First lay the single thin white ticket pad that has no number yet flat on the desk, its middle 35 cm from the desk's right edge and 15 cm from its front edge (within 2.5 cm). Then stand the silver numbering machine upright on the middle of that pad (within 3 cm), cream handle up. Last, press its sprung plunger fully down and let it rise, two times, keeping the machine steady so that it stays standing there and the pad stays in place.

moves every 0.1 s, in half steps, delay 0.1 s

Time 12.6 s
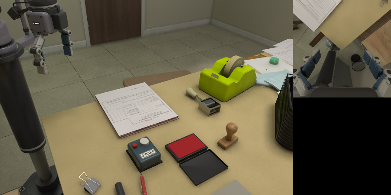C535 R437571389500600500473500404106

hold
R510508505500504500500
R526520512500510500500
R548534521500518500500
R566546530500524500500
R575554533500528500500
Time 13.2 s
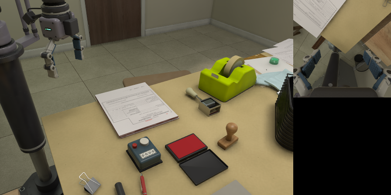C535 R447578393500600500461500408106

R576556534500530500500
R576556534502530499500
R579554536501530497500
R578554534499530498500
R576556534500530500500
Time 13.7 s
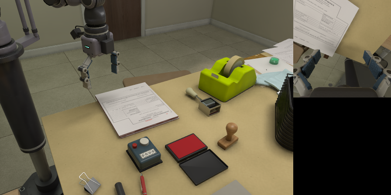C535 R468593402500600499437499423106

R577556536502530499500
R576554534501530497500
R566560530499528498500
R550570522500528500500
R528566513502526499500
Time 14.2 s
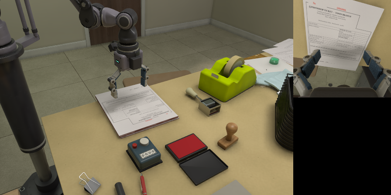C535 R485608409500600500419499441106

R510554505501520497500
R502542499499512498500
R500532500
R500524500
R500520500
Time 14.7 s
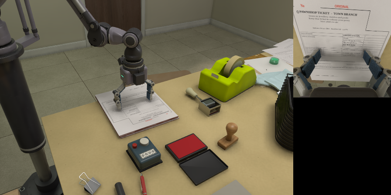C535 R488621410500600500412500452106

R500512500
hold
R500508500
hold
R500508500500500500500
R514508497
R536510494
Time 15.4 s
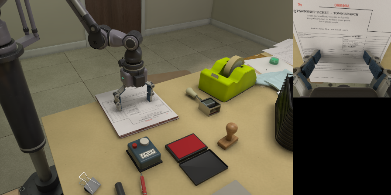C535 R488622410500600500412500452106

R556510491
R559510492
R561510491
R561510491
R545510495
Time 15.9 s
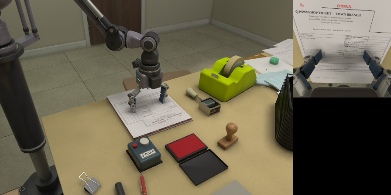C535 R503622408499600500412499452106

R523510498
hold
hold
R502492499
R503472501501500497492
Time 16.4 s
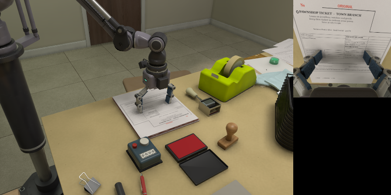C535 R506622408499600500412499452106

R515444512496500495494
R532426525489500493485
R548434540484500491500
R558454549483500489472
R568474561481500490500
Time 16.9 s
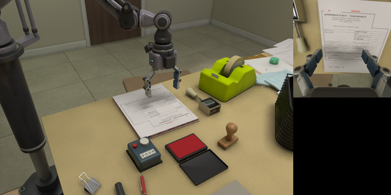C535 R515606415506599490412500452100

R574490565481500488460
R577498568481500488460
R576500564481500488460
R562500554483498489479
R543502538487498492500
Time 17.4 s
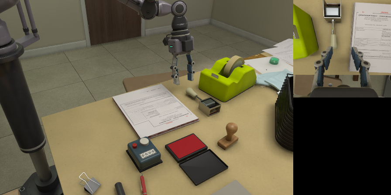C535 R535605432515595473412500452049

R524502519
hold
hold
hold
R501518496
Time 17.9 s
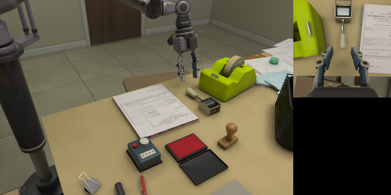C535 R538605434516594470413500452049

R501534491
R503542490
R503542490
R503542490
R503540490
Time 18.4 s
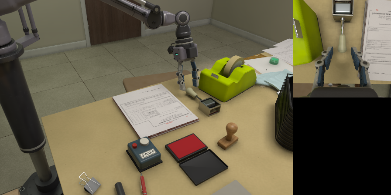C535 R538616432517594470413500452049

R502524493
R499508498
hold
hold
R500500500500500500460
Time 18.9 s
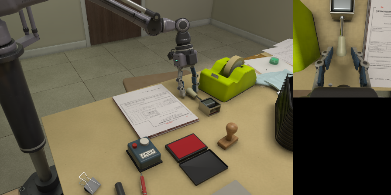C535 R539619431517594470413500452049

R500500500500500500460
R500500500500500500460
R500500500500500500470
hold
hold
R502478499
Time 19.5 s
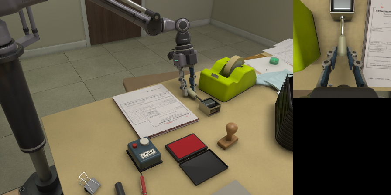C535 R539619431517594470413500452027

R502454499
R500428500
R498410501
R500408500
R501418502
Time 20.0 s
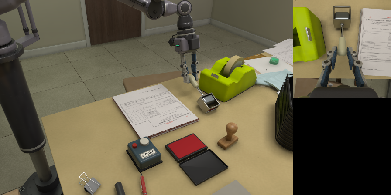C535 R539600431516594470413500452027

R500430500
R500436500
R497440497
R489446493
R469462477
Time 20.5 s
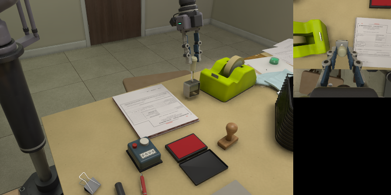C535 R538583431516594470413500452027

R448480461
R431492450
R424496447
R420498444
R421498445
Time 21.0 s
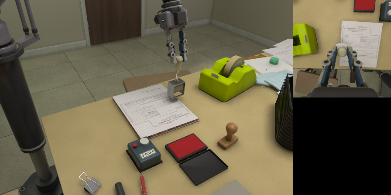C535 R522581419517594470413501451027

R427502450
R436506457
R454510466
R471510478
R486504490
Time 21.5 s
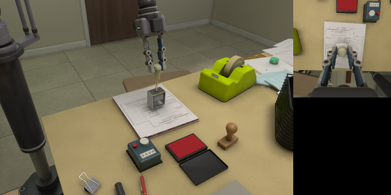C535 R504583408517594470413500451027

hold
hold
hold
R501504502
R501510502
R500512500
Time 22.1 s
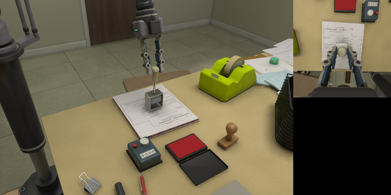C535 R504584407517594470413500452027

R500510500
R500506500
hold
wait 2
R500498500
hold
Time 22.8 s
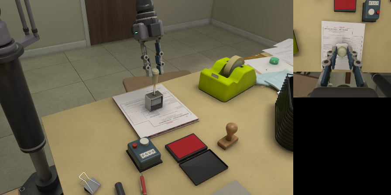C535 R504585407517594470413500452027

hold
hold
R500498500
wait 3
R500500500500500500522
hold
hold
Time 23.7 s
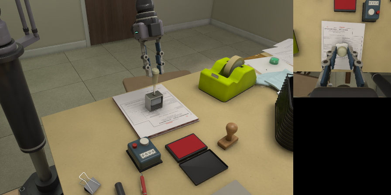C535 R504585407516594470413500452036

hold
hold
hold
R499482498511500507500
R501464497522500513500
R501464496527500516500
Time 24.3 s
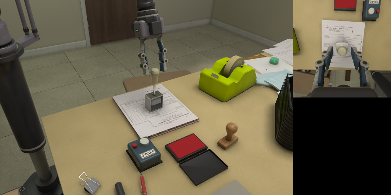C535 R504583407513596475412500452049

R501478496527500516460
R501490496526500514460
R501498497526500512460
R501502497516500509464
hold
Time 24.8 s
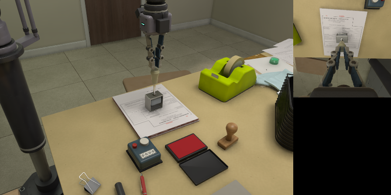C535 R504578406501600499412500452000

hold
hold
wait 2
R500516500
R500530500
R500534500
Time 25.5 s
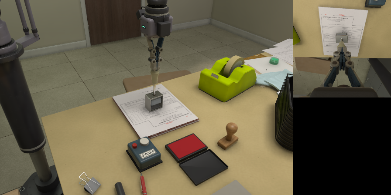C535 R504582406500600500413500452000

R500530500
R500522500
hold
hold
R500504500
R500494500
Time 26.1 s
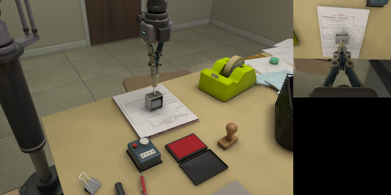C535 R504583406500600500413500452000

R500486500
R500484500
R500490500
R500496500
hold
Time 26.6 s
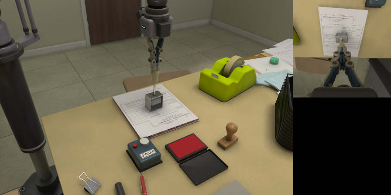C535 R504580406500600500413500452000

hold
R500510500
R500522500
R500528500
R500528500
R500520500
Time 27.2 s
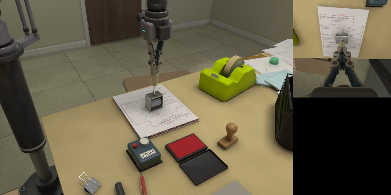C535 R504583406500600500413500452000

R500516500
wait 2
R500504500
R500494500
R500484500
R500478500
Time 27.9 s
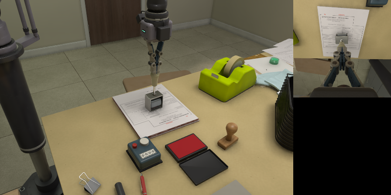C535 R504582406500600500413500452000

R500468500
R498454501500500500540
R486438503500500500540
R473430508500500500540
R467438508500500500540
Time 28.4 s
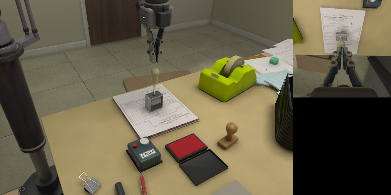C535 R502569407500600500413500452023

R469454509500500500540
R480474505500500500540
R492490503500500500540
R500500500500500500521
hold
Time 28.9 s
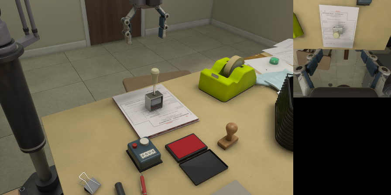C535 R497561408500600500413500452105

hold
R500500500
hold
hold
hold
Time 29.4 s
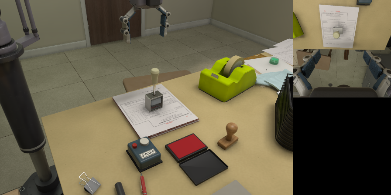C535 R497561408500600500413500452106

hold
hold
hold
hold
hold
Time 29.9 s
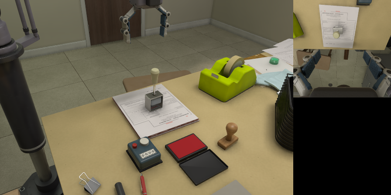C535 R497561408500600500413500452106

done
